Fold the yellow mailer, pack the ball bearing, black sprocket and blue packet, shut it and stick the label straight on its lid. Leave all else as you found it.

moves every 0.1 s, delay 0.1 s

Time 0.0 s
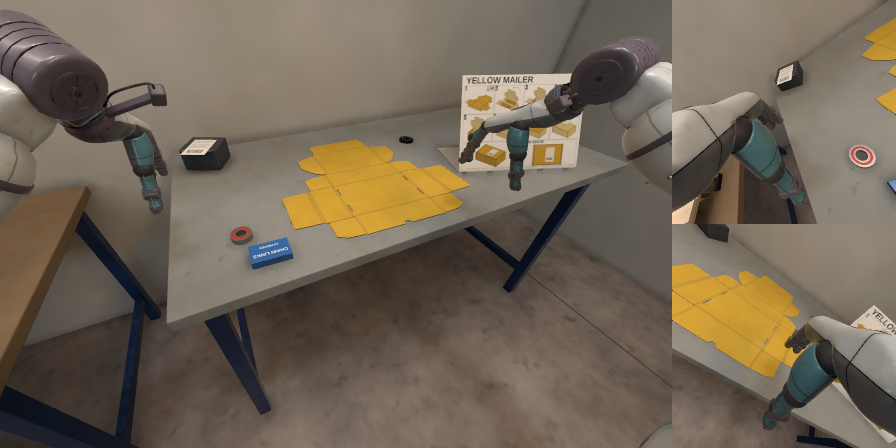C541 R591579392501600501457499590119t521486652i530630654m506630655e662568282 L410573362500600500544500410119t522514652i530370654m506370654e362565251 E475540

hold
R500498500 L500498500
R500494500e499498501 L500494500e505503502
R500489500e498494501 L501488500e508503503
R500484500e499488500 L501483500e509499503
R501479500e499484500 L500479499e508492502
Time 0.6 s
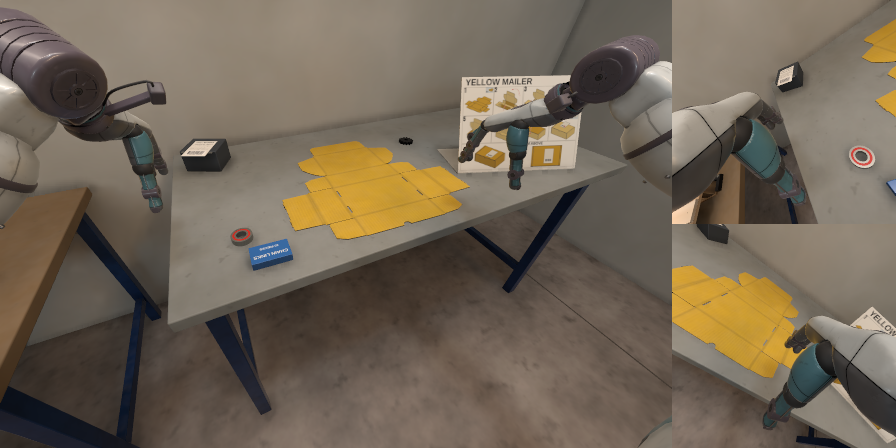C541 R591578393500600501457499590119t521486652i530630654m506630655e661569283 L410573362500600500543500410119t522514652i530370654m506370654e364568253 E475540

R500475500e499480501 L500475500e509488503
R500471500501500500500e500476501 L500470500e509485504
R500472500e500476501 L500472500e508485503
R500474500e500477501 L500474500e507483502
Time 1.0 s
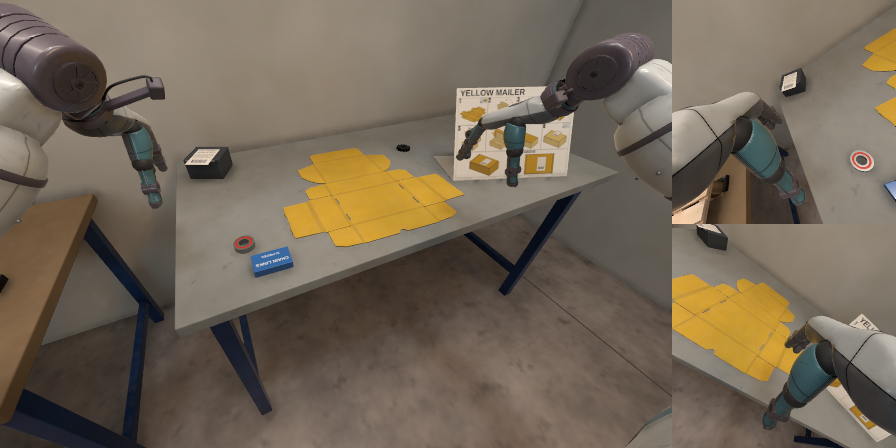C541 R590577395500600501457499590119t521486652i530630654m506630655e660570285 L409571364500600500543500410119t522514652i530370654m506370654e366572256 E475540

R500476500e499478501 L500477500501500501500e506483501
R500476500e500478501 L500476500e505482500
R500478500e500479500 L500478500e505483500
R500477500e500478500 L500477500e505481501
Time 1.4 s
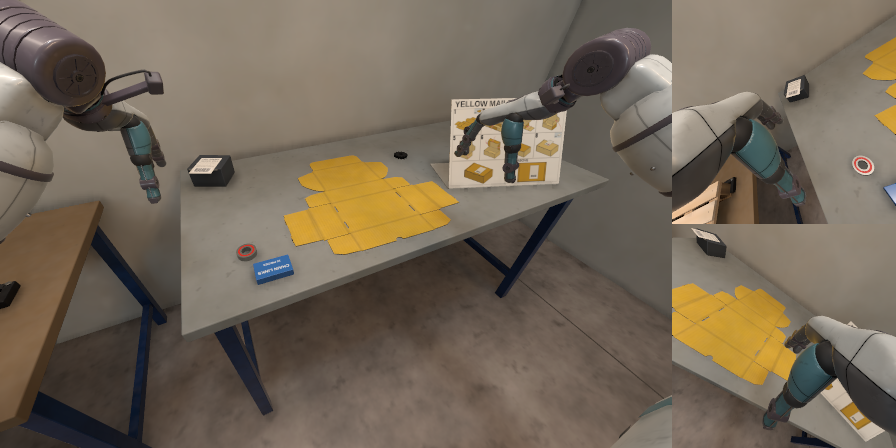C541 R589576396500600502457499590119t521486652i530630654m506630655e659570287 L408570366500600501543501410119t522514652i530370654m506370654e368575258 E475540

R500478500e500479500 L500478500e505482501
R500478500e500480500 L501478500e505482501
R500479500e500480500 L500479500e505482500
R500479500e500480499 L500479500e505481499
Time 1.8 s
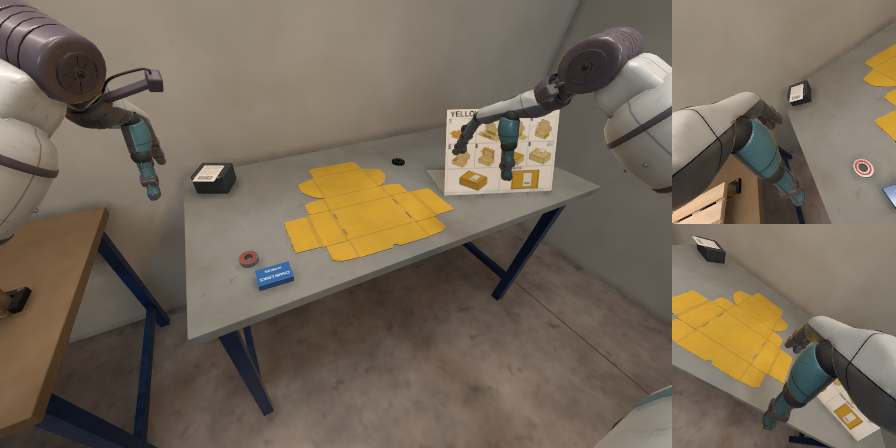C541 R588576398500600502457499590119t521486652i530630654m506630655e658570290 L407570368500600501543501410119t522514652i530370654m506370654e369576261 E475540

R500478500e500478499 L500478500e506480499
R500477500e500477499 L500476500e506479499
R500476500e501476498 L500476500e506479498
R500477499500500501500e501476498 L500476500e506479498
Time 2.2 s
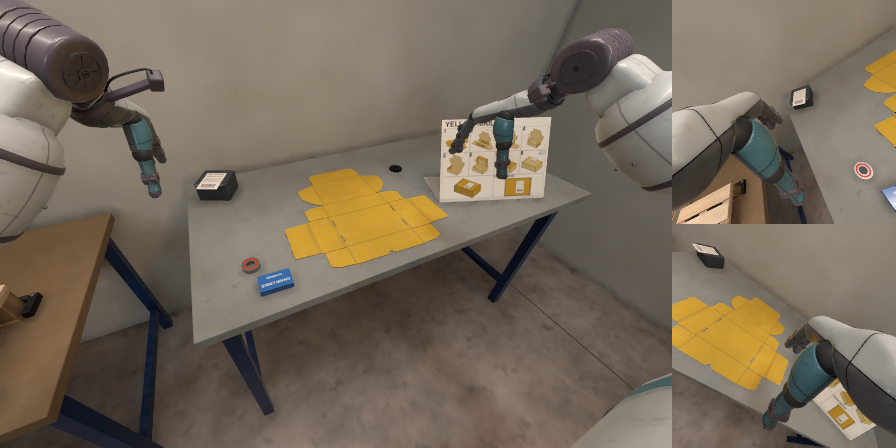C541 R587577401500600502457499590119t521486652i530630654m506630655e657571292 L406570371500600501543501410119t522514652i530370654m506370654e370578263 E475540

R500477500e501476498 L500477500e507479498
R500478500e501476498 L500478500e507479497
R500478500e500475498 L501479500e508480496
R500479500e501474498 L500479500e509479495
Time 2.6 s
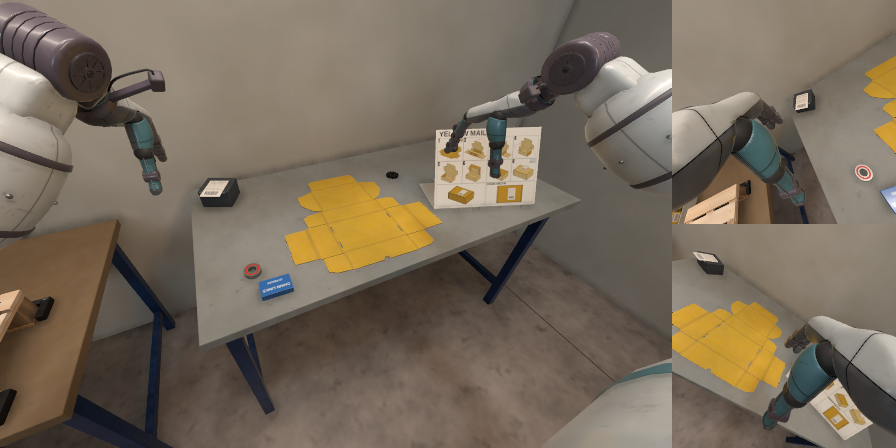C541 R585578405500600502457498590119t521486652i530630654m506630655e655572296 L404571374500600501543501410119t522514652i530370654m506370654e371580266 E475540

R499481500e501474497 L500481500e510480494
R499485500e501476497 L500486500e511482492
R500491500500500499500e500481497 L501493500e511488493
R500497500499500499500 L500500500499500500500e510497496
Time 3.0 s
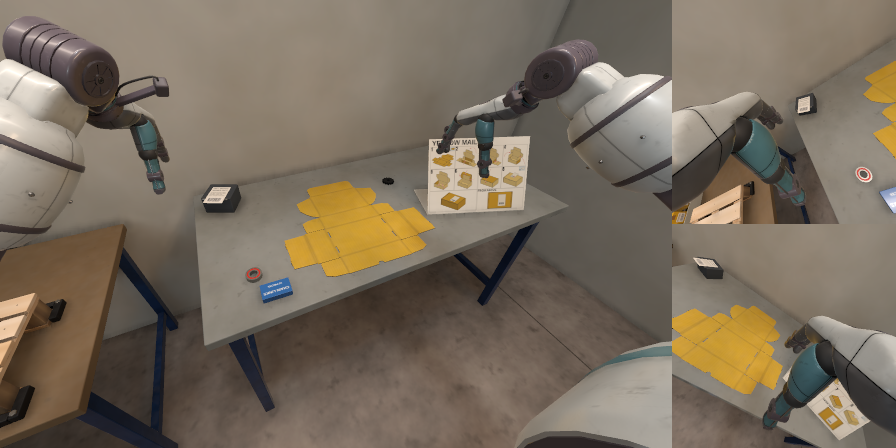C541 R582582411500600502457498590119t521486652i530630654m506630655e653573300 L401575380500600501543501410119t522514652i530370654m506370654e372583270 E475540

R500503501 L499506501e507505500
hold
R500499501 L500498501500500500500
hold
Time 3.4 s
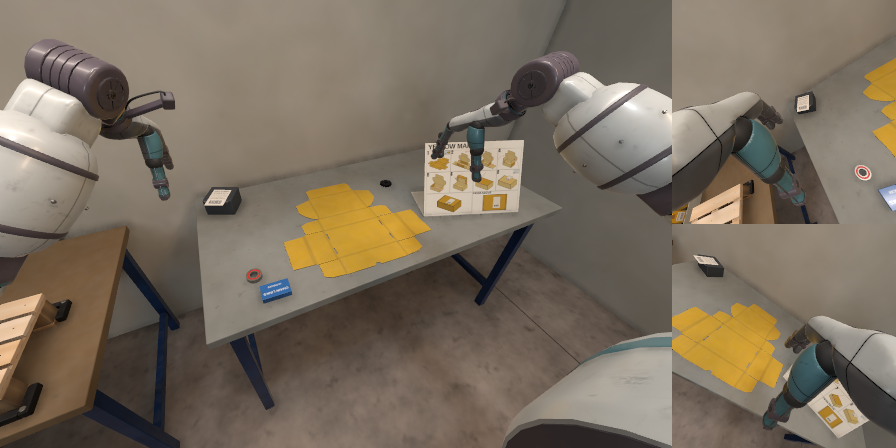C541 R581586413501600500457500590119t521486652i530630654m506630655e652574302 L400581383500600499543499410119t522514652i530370654m506370654e374588271 E475540

hold
hold
L500499500 B500498500
B501495500
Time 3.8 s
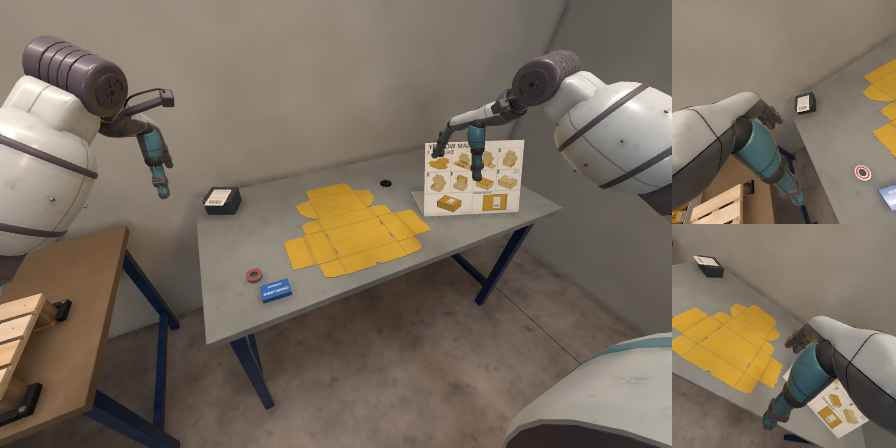C541 R581585413501600501457500590119t521486652i530630654m506630655e651574302 L400580383500600500543500410119t522514652i530370654m506370654e374587271 E475540

B503491500
B504487500
B504484501
B504481501
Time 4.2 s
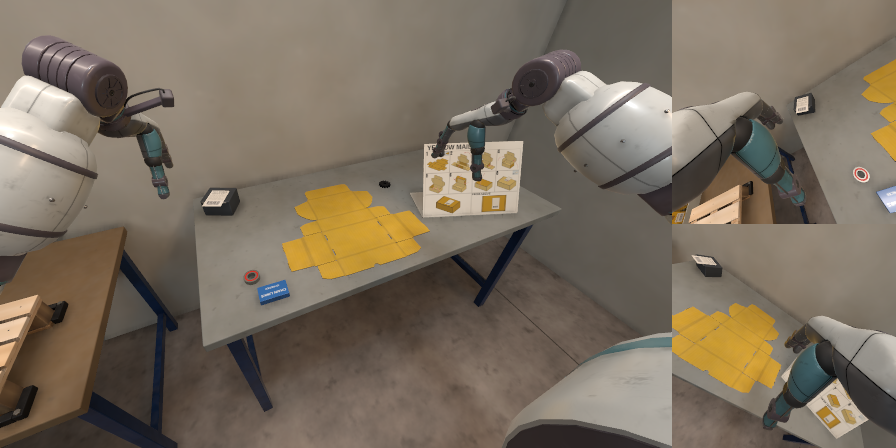C541 R581585413501600501457500590119t521486652i530630654m506630655e653574303 L400580383500600500543500410119t522514652i530370654m506370654e375587272 E475540

B505478501
B506475500
B507473501
B507471501
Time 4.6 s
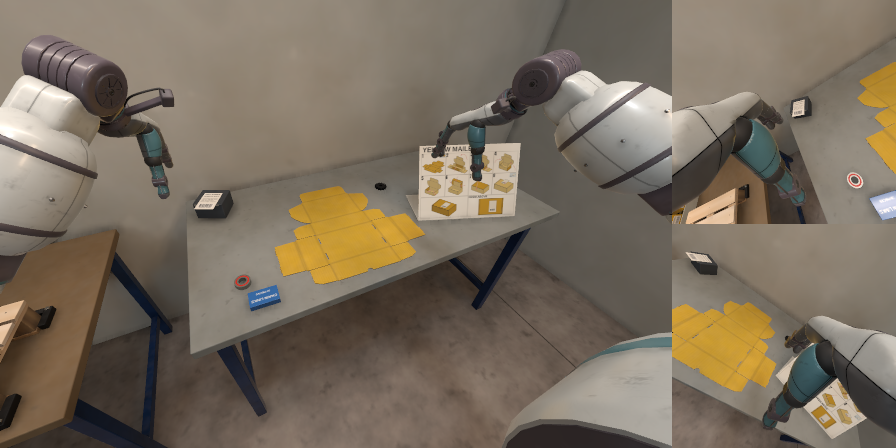C541 R581585413501600501457499590119t521486652i530630654m506630655e653574304 L400580383500600500543500410119t522514652i530370654m506370654e375587272 E475540

B508468501
B508465501
B509464501
B509462501
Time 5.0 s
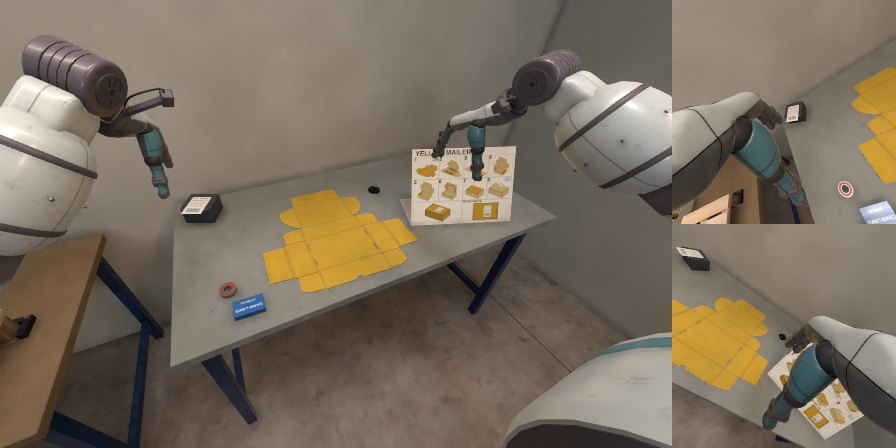C541 R581585413501600501457500590119t521486652i530630654m506630655e653574304 L400580383500600500543500410119t522514652i530370654m506370654e375587272 E475540

B510461501
B510460501
B510459501
B510458501
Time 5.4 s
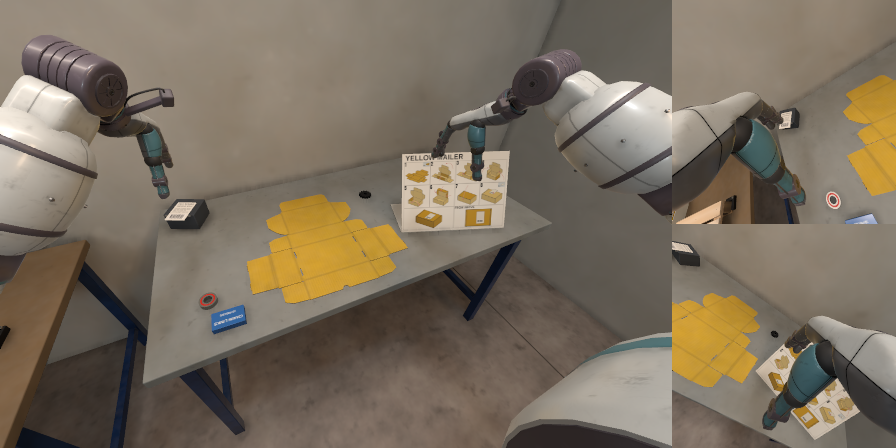C541 R581585413501600501457500590119t521486652i530630654m506630655e652574302 L400580383500600500543500410119t522514652i530370654m506370654e374587271 E475540

B510458501
B510458501
B511458501
B511458501
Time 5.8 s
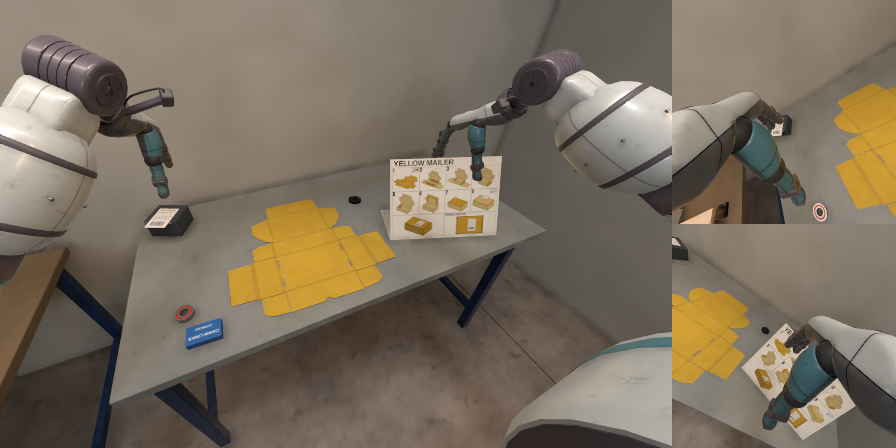C541 R581585413501600501457500590119t521486652i530630654m506630655e651574302 L400580383500600500543500410119t522514652i530370654m506370654e374587271 E475540

B510459501
B509460501
B509462501
B509463501
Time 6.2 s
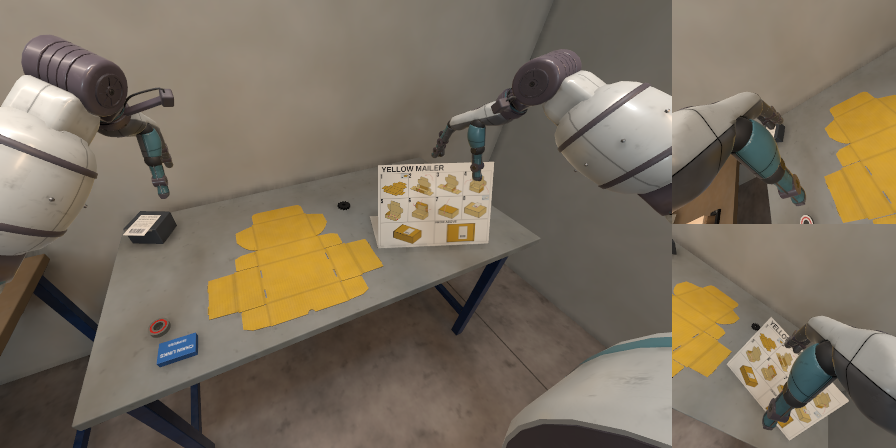C541 R581585413501600501457500590119t521486652i530630654m506630655e652574302 L400580383500600500543500410119t522514652i530370654m506370654e374587271 E475540

B509465501
B508467501
B508470501
B507472501
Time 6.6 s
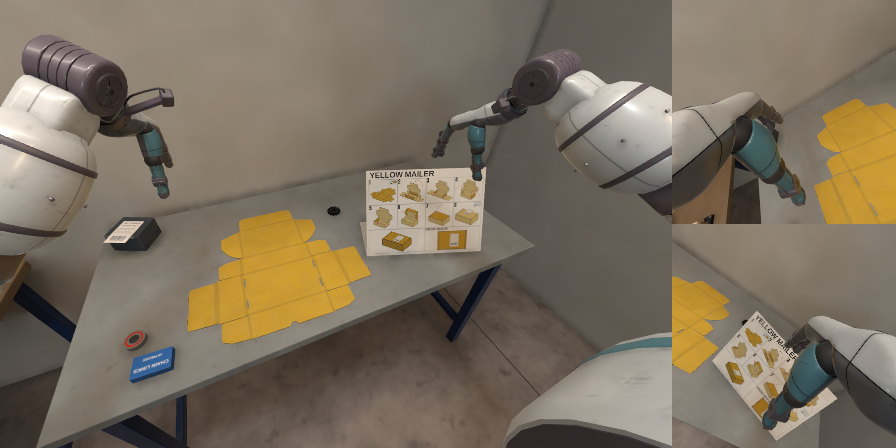C541 R581585413501600501457500590119t521486652i530630654m506630655e653574303 L400580383500600500543500410119t522514652i530370654m506370654e375587272 E475540

B506474501
B505477501
B505480501
B504484500
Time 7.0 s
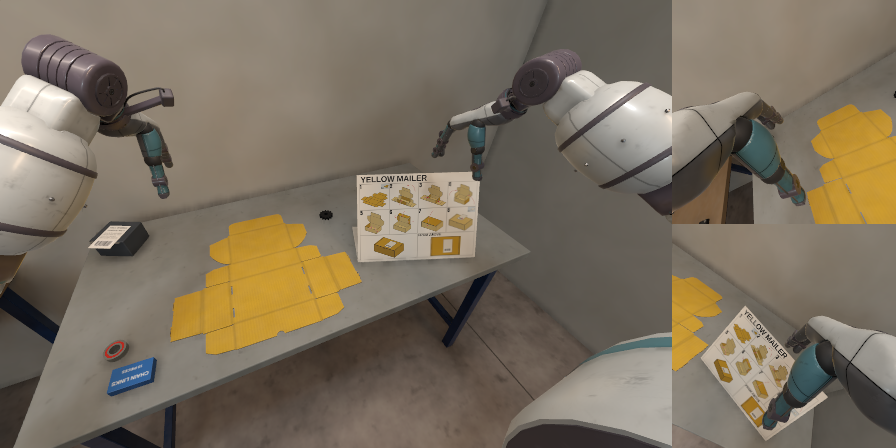C541 R581585413500600501457500590119t521486652i530630654m506630655e651574302 L400580383500600500543500410119t522514652i530370654m506370654e373587271 E475540

B504487500
B503490500
B502493500
hold
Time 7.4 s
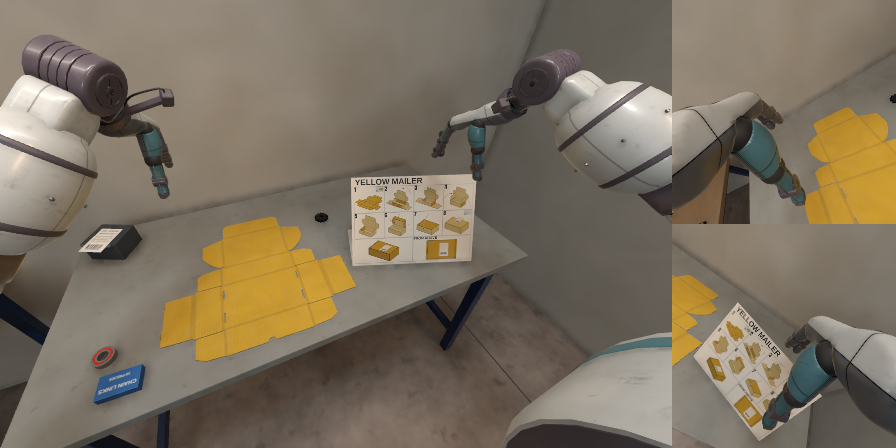C541 R581585413500600501457500590119t521486652i530630654m506630655e652574302 L400580383500600500543500410119t522514652i530370654m506370654e374587271 E475540

hold
hold
hold
hold
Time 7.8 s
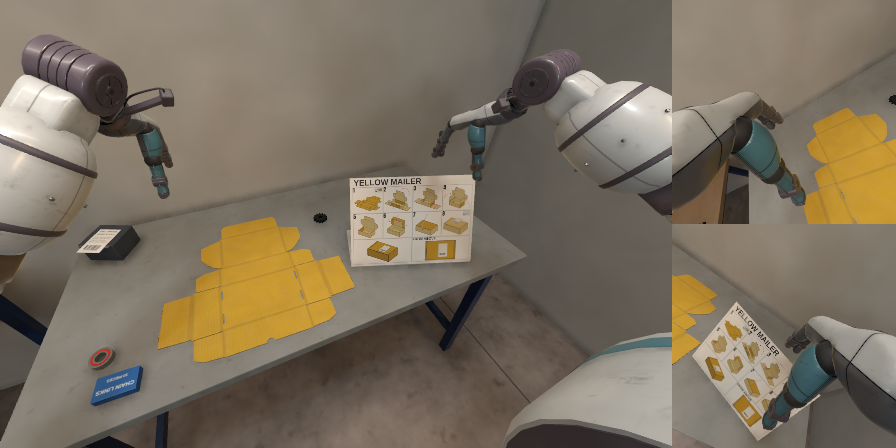C541 R581585413501600501457499590119t521486652i530630654m506630655e652574302 L400580383500600500543500410119t522514652i530370654m506370654e374587271 E475540

hold
hold
hold
hold
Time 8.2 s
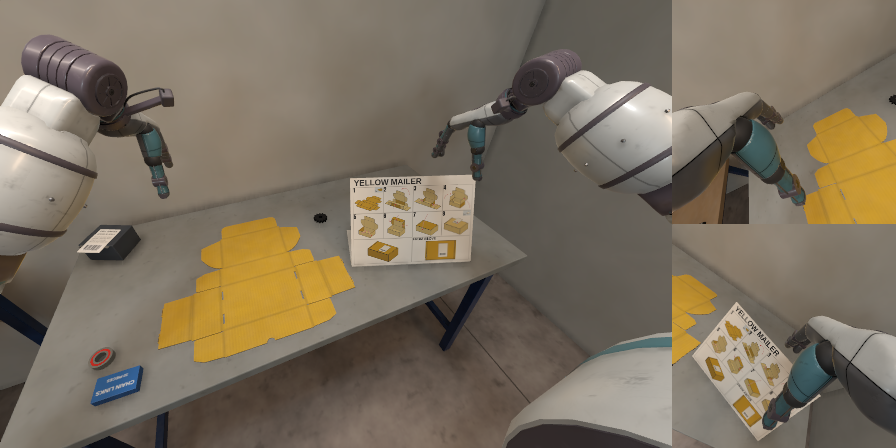C541 R581585413501600501457500590119t521486652i530630654m506630655e651574302 L400580383500600500543500410119t522514652i530370654m506370654e374587271 E475540

hold
E512504
E538512
E571522
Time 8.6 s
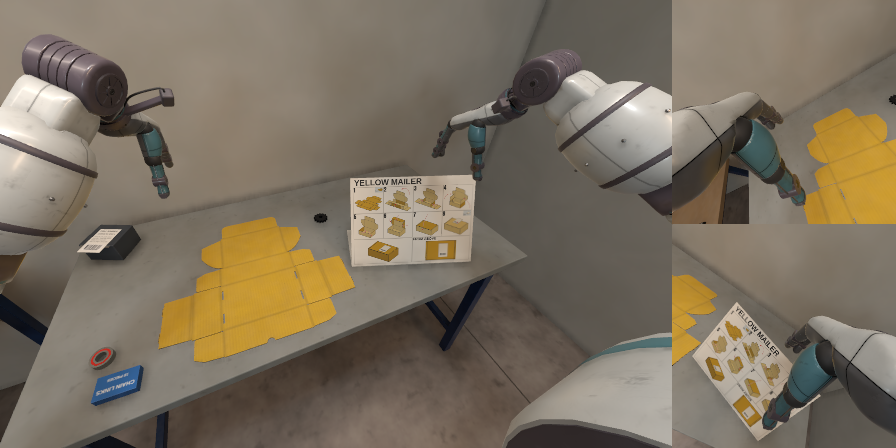C541 R582585413501600501458500591119t521486652i530630654m506630655e652574301 L401580383500600500543500410119t522514652i530370654m506370654e374587272 E475540

E595529
E600531
E582526
hold
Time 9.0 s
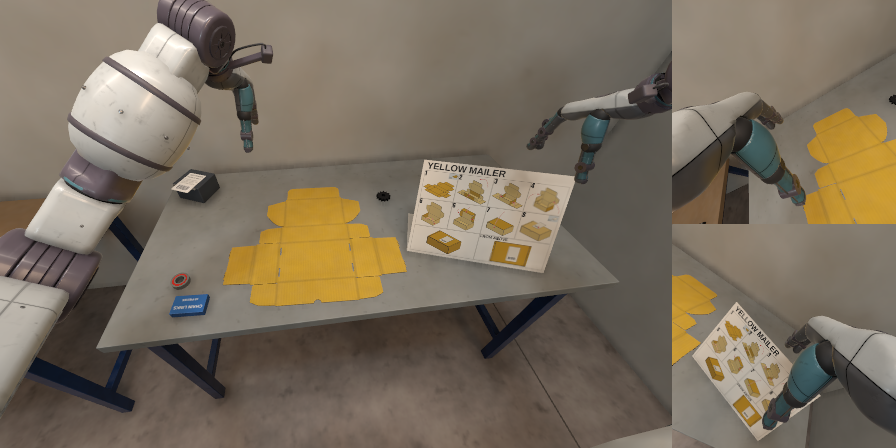C547 R636583378501600501488500599119t521486652i530630654m506630655e667571250 L455577408500600500512500401119t522514652i530370654m506370654e394585310 E493546

hold
hold
hold
hold
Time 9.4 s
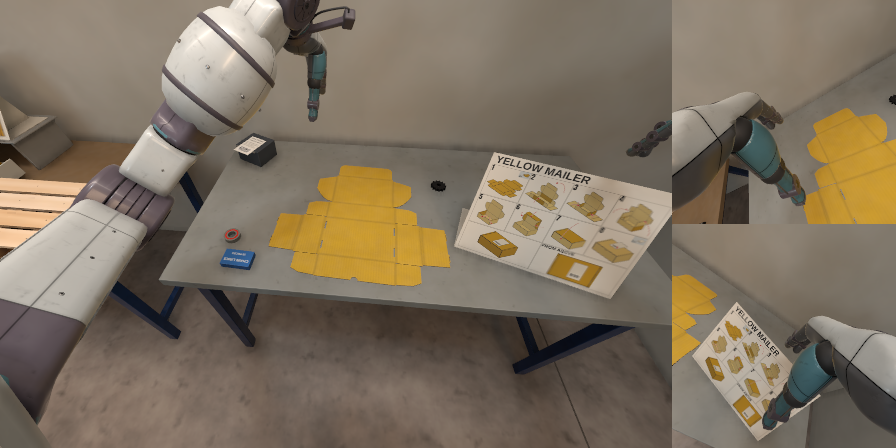C550 R660582353501600500506500600119t521486652i530630654m506630655e669570222 L487576413500600500495500400119t522514652i530370654m506370654e410584328 E503549

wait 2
Re499505501
Re495519508
Re490532515
Re487536519
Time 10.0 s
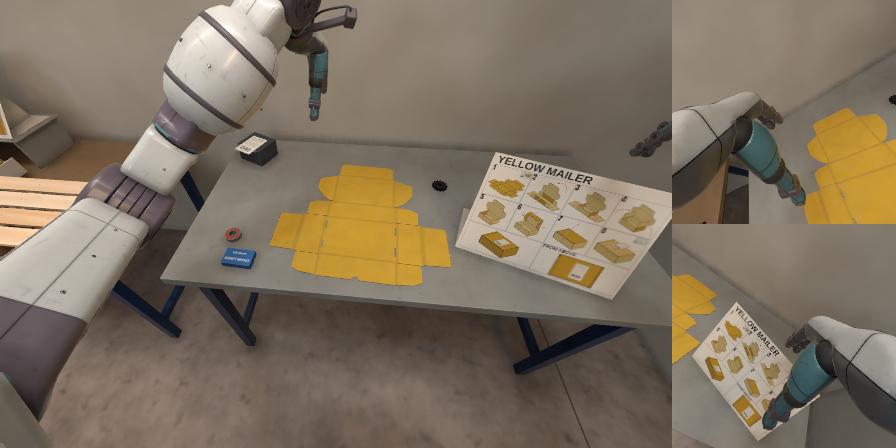C550 R661582353501600501506499600119t521486652i530630654m506630655e668573222 L487576413500600500495500400119t522514652i530370654m506370654e410584328 E503549

Re486534520
R500500500e485533521
Re483532523
Re482530524
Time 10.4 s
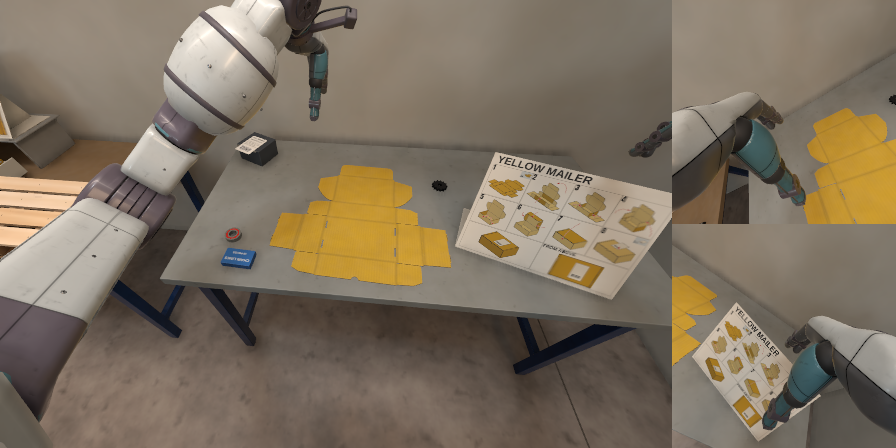C550 R660582353500600501506499600119t521486652i530630654m506630655e662588230 L487576413500600500495500400119t522514652i530370654m506370654e410584328 E503549

R501500500e481529525
Re481527525
Re480525526
Re479522527
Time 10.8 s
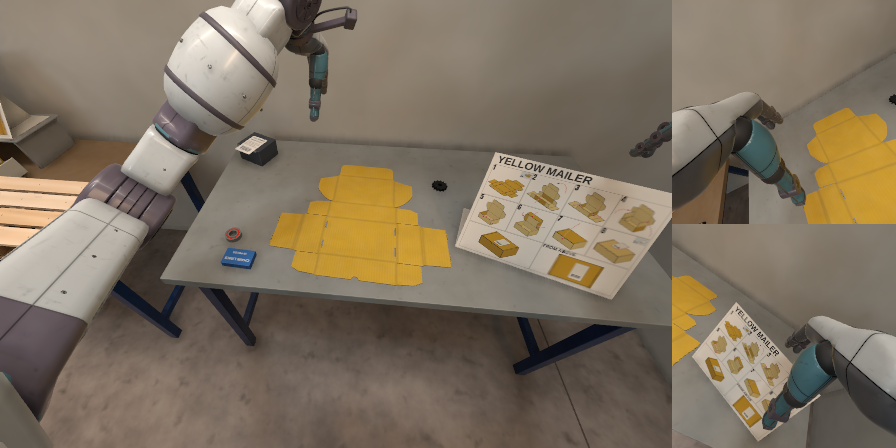C550 R660582353500600501506499600119t521486652i530630654m506630655e654600240 L487576413500600500495500400119t522514652i530370654m506370654e410584328 E503549

Re477521527
Re480517524
hold
hold
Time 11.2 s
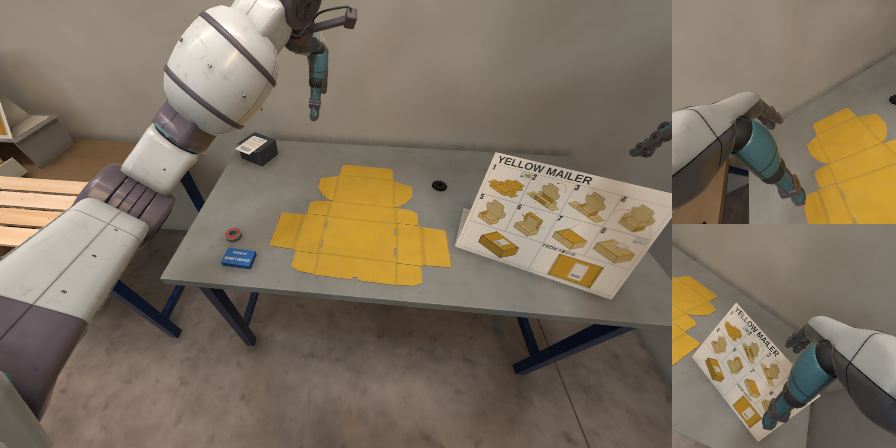C550 R660582353500600501506499600119t521486652i530630654m506630655e645609251 L487576413500600500495500400119t522514652i530370654m506370654e410584328 E503549

R501499500500500499500
hold
hold
R488505504500497500500t500501501i500499501m500498500e506496491 L498508501501504499500t500499500i500501500m500502500
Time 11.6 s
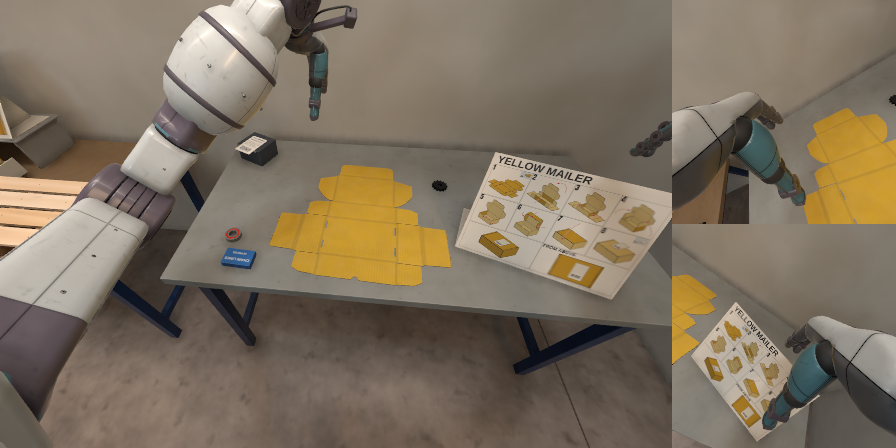C550 R660582353501600501506499600119t521486652i530630654m506630655e645609251 L487576413500600500495500400119t522514652i530370654m506370654e410584328 E503549

R475511508500493500500t500505501i500495501m500495500e513490481 L496516501503509497500t500495501i500505501m500505500
R463518511499489500500t500508501i500492501m500492500e512492482 L494525501505513495500t500492501i500508501m500508500
R456521513500487500500t500511501i500491500m500490500 L492527501506516494500t500490501i500509501m500510500
R451523515500486501500t500511501i500495499m500489500 L492531502507517494500t500490500i500510500m500511500
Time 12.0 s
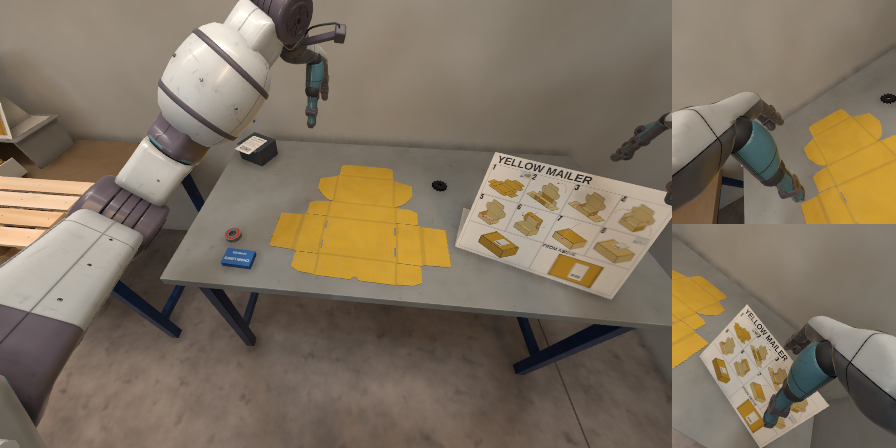C550 R652586355502600500498500600112t521490652i530621656m506625654e648607246 L486582414503600503484504401112t522508653i530376655m506375654e405589324 E503549

R450524516500486501500i500497498m500489500 L492532503507518494500t499490500i500510500m500511500
R451523516500486501500i500496499m500489500 L492532503507518493500t499490500i500510500m500511500
R452524515500486500500t500502498i500493499m500495500 L492533503506518493500t500489500i500510500m500510500
R452523515500486500500t500505499i500491500m500495500 L492532502506517493500t500489500i500510500m500510500
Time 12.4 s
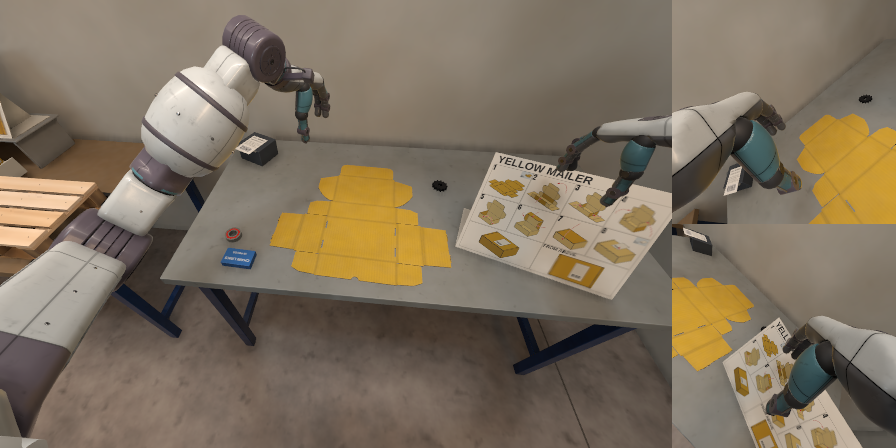C550 R632595361501600500478501598090t521502654i530614655m506611654e644611249 L484594415512599511461515409085t521495653i530389655m506389654e397599314 E503549

R452523515500486501500t500503500i500496500e482514517 L493532502506517493500t500489500i500510500m500511500
R452523516499485501500t500504500i500497500e480514518 L492532503507517493500t500490500i500510500m500511500
R452523516499485501500t500502500i500499500e480513518 L492533504507518494500t500491500i500511500m500511500
R452522516500486500500t500509500i500495500m500498500e481511518 L492532504507518494500t500491500i500511500m500511500
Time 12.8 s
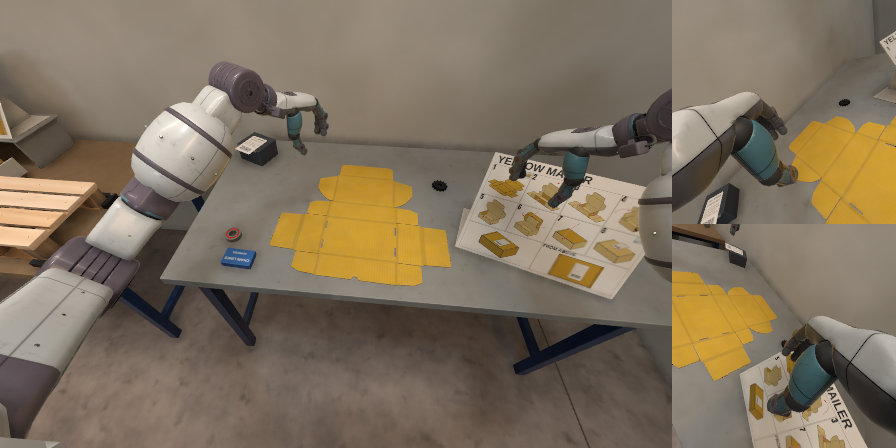C550 R613605368502600499459501591080t521506653i530607655m506606654e637616256 L481607416524596515442526423058t521482653i530403655m506403654e390607306 E503549

R452524515500486500500t500501500i500499500m500499500e480512517 L492533503506518494500t500491500i500511500m500511500
R452523515500486500500t500503500i500498500m500499500 L492532503506517493500t500491500i500511500m500511500
R452522515500486501500t500499500i500502500m500501500 L493530503507517493500t500490500i500507500m500505500
R452524515500486501500 L493533503506517494500t500490500i500506500m500505500
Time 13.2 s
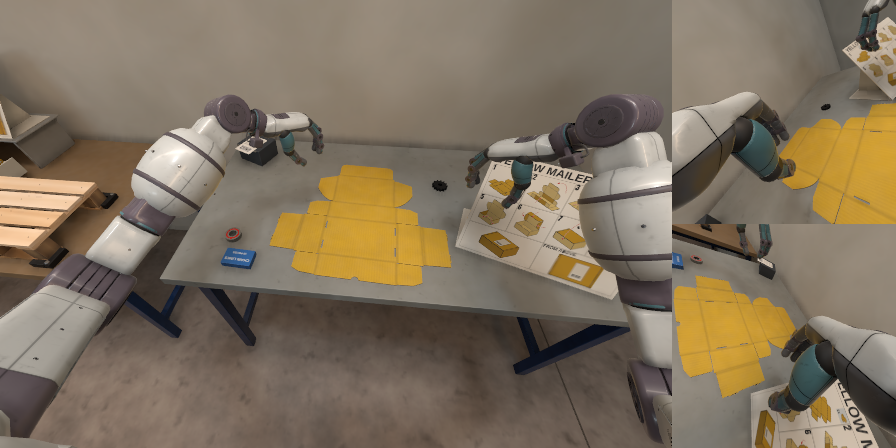C550 R593614374503600499441502581074t521511653i530604655m506605654e629620264 L479619417535592516427538443033t521471653i530417655m506417655e390612301 E503549

R452524515500486501500t500499500 L493533503506518494500t500497499i500505499m500502499
R452523516500486500500 L493531504506518494500t501489497i500511497m500507498
R452523516500486500500e472508522 L494534504506517495500t500499500i500501500m500502500
R452523515500486500500 L495539504506514496500t500496499i500502499
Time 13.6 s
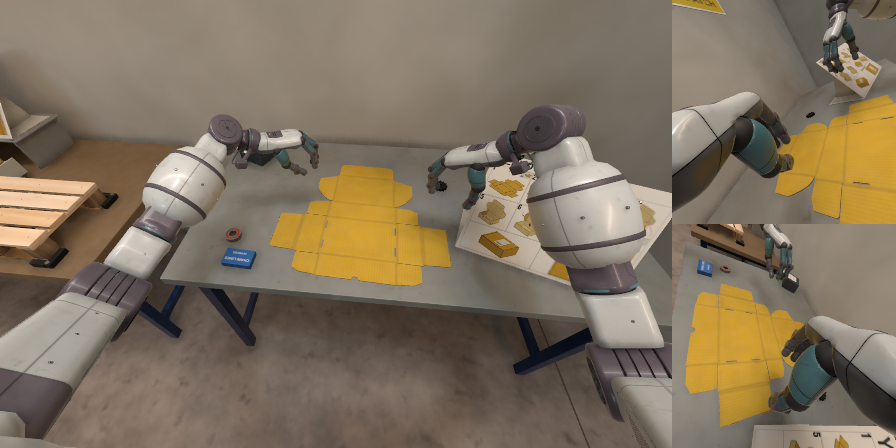C550 R573624380503600499426503567075t521511653i530605655m506606654e620623272 L476632418547587514420549466017t522461652i530426654m506423654e396617301 E503549

R452523515500486501500 L496545502504511497500t501490497i500505498m500502499
R452523515500486501500 L498542501502507498500t500502501i500497501m500499501
R452522515500486500500 L499531501m500499501
R452522515500486500500 L500517500m500498501
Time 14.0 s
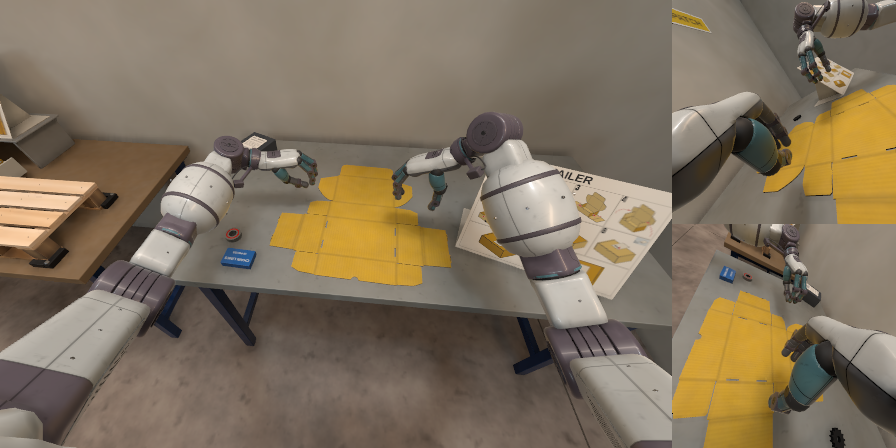C550 R554633386503600498414503551075t521510653i530605655m506606654e608625281 L475649419554583511419555482007t522454651i530429653m506425654e405619303 E503549

R453524514500487500500
R461531512500489501500
R471538509500492501500
R486538504
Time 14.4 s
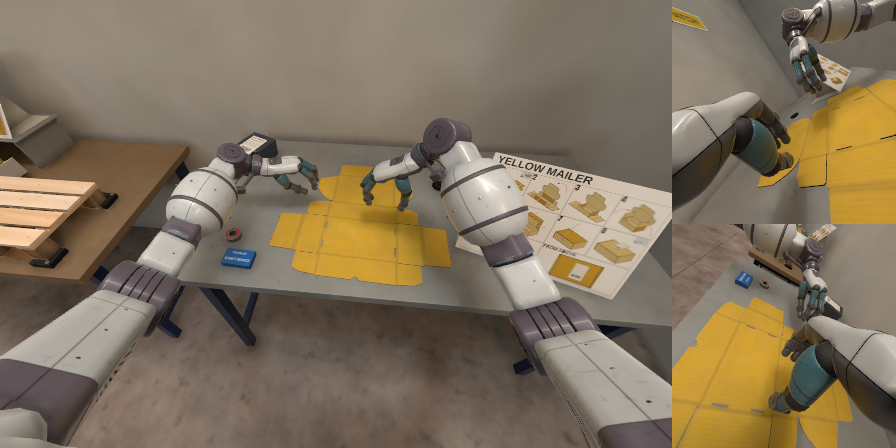C550 R534646393503600498406504533075t521510653i530605655m506606654e595626290 L475653419554584511418555483017t521461653i530423655m506423655e406620304 E503549

R496530501501499500500
R501517499
hold
R500500500
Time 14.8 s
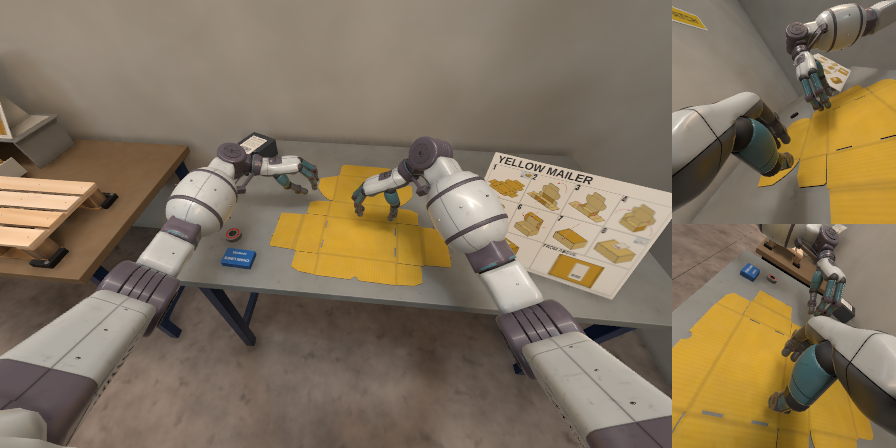C550 R531656393503600498405504531075t521510653i530605655m506606654e593628288 L475653419554584511418555483017t521461653i530423655m506423655e406620304 E503549

hold
hold
hold
R500517502 L494518499
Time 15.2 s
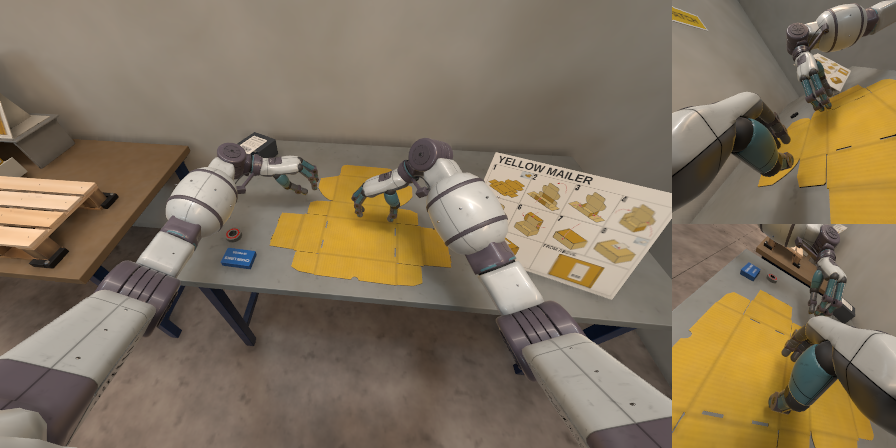C550 R531656393503600499405504531075t521510653i530605655m506606654e593628288 L475653419554584511418555483017t521461653i530423655m506423655e406620304 E503549

R500534503500499500500 L489534498500499500500
R499543502 L491541498e504506496
R499534502 L497529500
R500525500 L500520501
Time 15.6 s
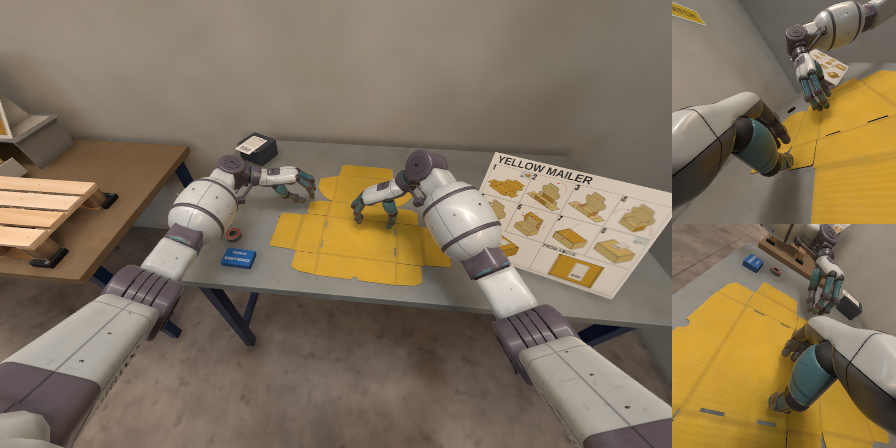C550 R531667394503600498405504530075t521510653i530605655m506606654e591630287 L472664418554584511418555482018t521461653i530423655m506423655e408622303 E503549

R501520498 L501519499500500501500
R502520498 L500512500
hold
Ri501501500 L500505503
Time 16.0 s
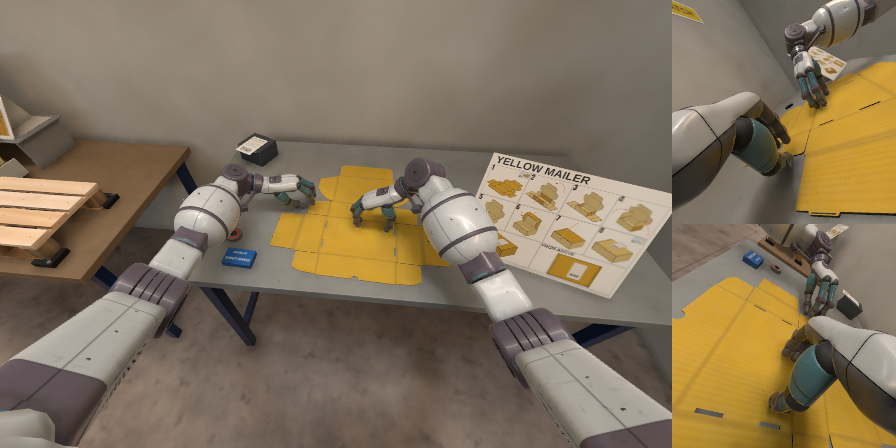C550 R531671396501600500405501530074t521511653i529605654m506606654e590632288 L472670419554584512418555482015t521459653i530423655m506423655e410622305 E503549

Lt500505501
R501520499 L503503503t500507502
R501523499i501503501m500502502 L508501502t500508502
R502527499 L513500502t500509502
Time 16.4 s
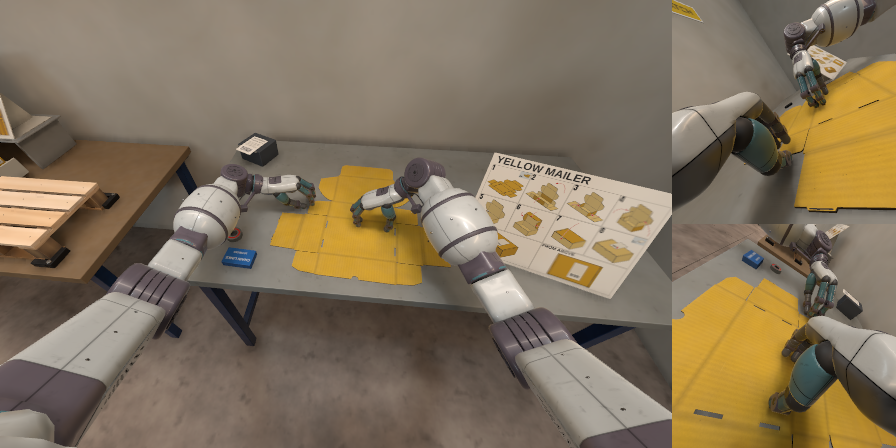C550 R531671396501600500405501530075t521510653i530604654m506605654e591632287 L471671419553584512418554482013t521456652i530423655m506423655e410622305 E503549

R502528499t501501500 L515501502t501509502
Ri501504501m500503502 L514502502
L510503503
Ri501505501m500504502
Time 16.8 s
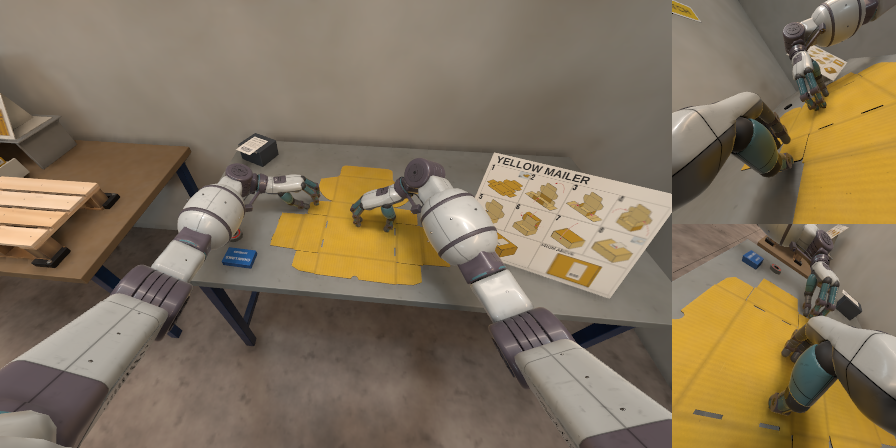C549 R531671397501600501405500530075t521509653i530604654m506604654e590632288 L476669419553584512418554482020t520464653i530423655m506423655e411623305 E503549

Rt501502501
Ri501506501m500505502 Lt503502501
Rt501502501 Lt504501501
Ri501507500 L506503505t504500501
Rt501502500m500505501 L508501506500501499500t505500501
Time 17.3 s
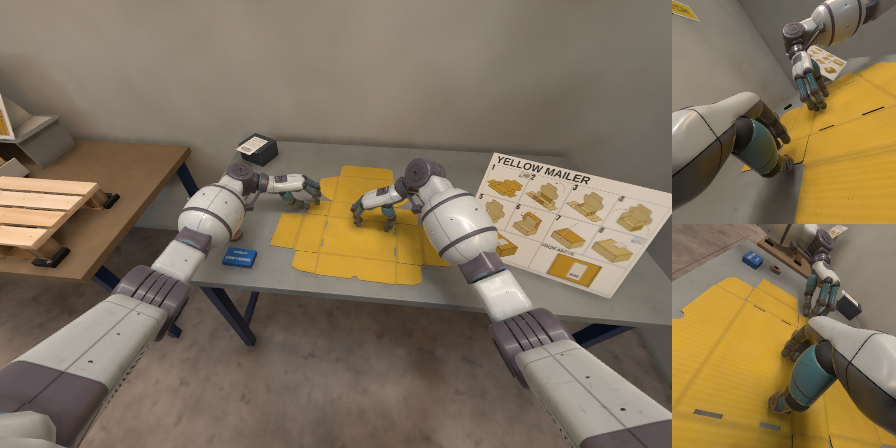C549 R531671397501600501405500530074t521510653i530604655m506605654e591632288 L476669419552584512418554482021t519465654i530423655m506423655e411623305 E503549

L508497505t505498500
Ri501507500 L507494504
Rm500505502 L507489503t504492499
L509483503t505489498
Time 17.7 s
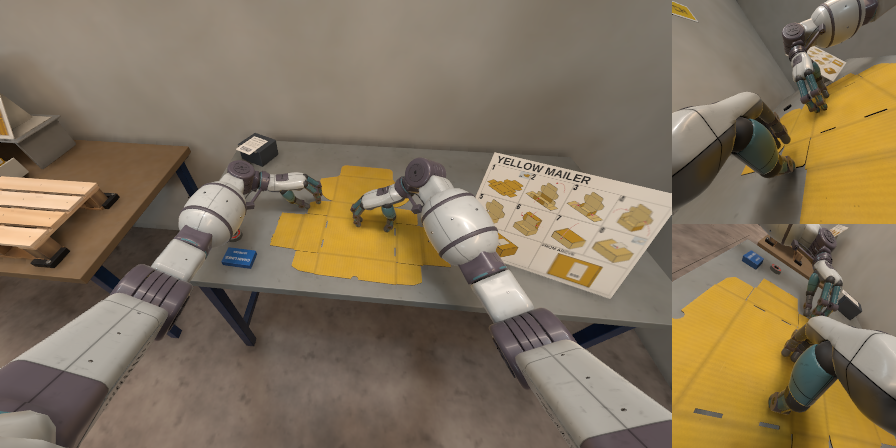C550 R531671396501600500405501530075t522510653i530605655m506605654e591632288 L477667419552585512417553483027t520470655i530423655m506423655e411623305 E503549

Ri500507500m499505502 L513480502t505486498
L518480501t505484497
Ri500508500m499506502 L525485500t506482496
L532494499t506481496e507502501
